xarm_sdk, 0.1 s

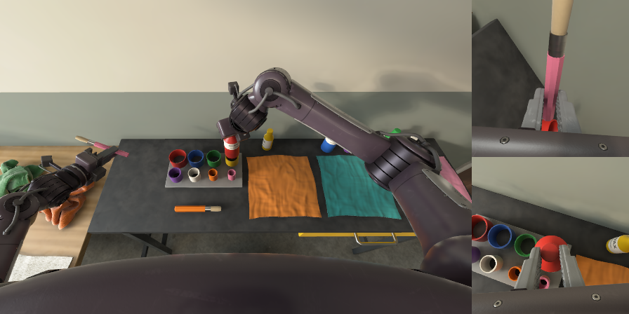R 549 13 1053, 46 20 -87, 40 -92 0, 22. L 512 414 989, 86 -29 -41, 23 -50 83, 15. Base. Head 0 57. Camera 125 2 1567, 54 0 -84, 0 -100 0
right.set_servo_cartesian([548.8, 13.3, 1053.0, 179.8, -30.1, 23.6])
right.set_gripper_position(171)
left.set_servo_cartesian([512.1, 414.3, 989.5, 116.3, -21.5, 61.4])
left.set_gripper_position(114)
base.move(0.0, 0.0, 0.0)
head.move(0.0, 57.4)

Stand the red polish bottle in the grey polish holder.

right.set_servo_cartesian([549.3, 52.3, 1054.1, 179.8, -30.0, 26.6])
right.set_gripper_position(129)
left.set_servo_cartesian([510.3, 416.6, 991.0, 117.2, -29.6, 57.5])
left.set_gripper_position(70)
head.move(0.1, 57.4)
